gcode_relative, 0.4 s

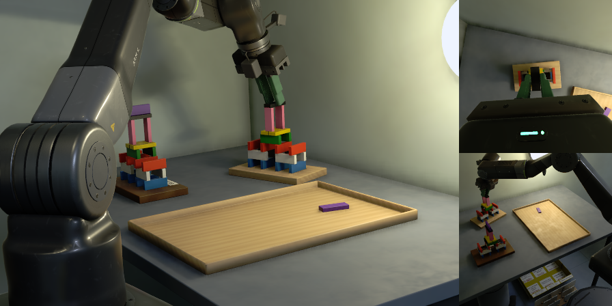R 755 364 971, 42 7 -91, 16 -99 0, 18. Camera -334 -836 1194, 61 76 -20, 77 -63 -5

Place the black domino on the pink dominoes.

G91 G1 X0.5 Y0.2 Z-0.1 A0.0 B0.0 C0.0 S58.4
